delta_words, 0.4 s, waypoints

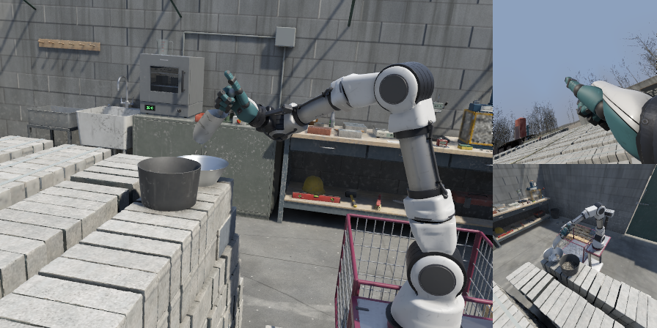R -70 115 1011, -58 12 -81, -62 -71 34, 0, tips 70 93 80, 22 41 62, 6 39 53, -12 41 47. Camera 1481, 2 26 97, 100 -7 0

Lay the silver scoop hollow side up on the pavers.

R left 3 down 9 near 35 tipaway 5 ccw 3t494503500i500502497m500503501r500502500
